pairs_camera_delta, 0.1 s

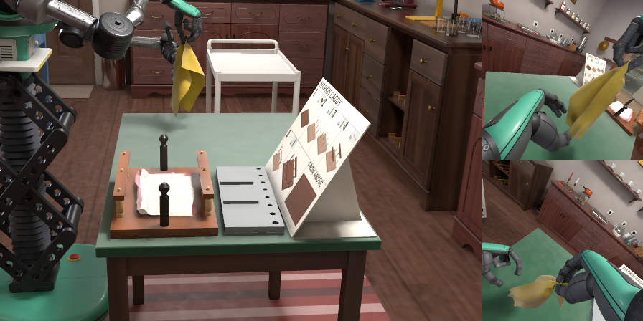R -166 -375 2008, -4 93 37, 98 -3 19, 0, tips 13 35 125, 21 48 121, 4 50 121, -10 38 59, -21 37 55. L -195 -271 2155, -17 74 -65, -98 -9 16, 35, tips 10 -22 124, 21 -71 126, 4 -71 125, -10 -38 58, -21 -37 55. Base. Camera 1406, 3 -94 -34

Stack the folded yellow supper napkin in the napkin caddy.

R: position x=+0 y=+0 z=+0 thumb thumb_x=+0 thumb_y=+5 thumb_z=-1 index index_x=+0 index_y=-3 index_z=-2 middle middle_x=+1 middle_y=-2 middle_z=-1 ring ring_x=+0 ring_y=+0 ring_z=+0 little little_x=+1 little_y=+0 little_z=+0 | L: position x=-1 y=+3 z=-2 thumb thumb_x=+0 thumb_y=+0 thumb_z=+0 index index_x=+0 index_y=+0 index_z=+0 middle middle_x=+0 middle_y=-1 middle_z=+0 ring ring_x=+0 ring_y=+0 ring_z=+1 little little_x=+1 little_y=+0 little_z=+0 | base forward=+0 left=+0 turn_left=+0.0
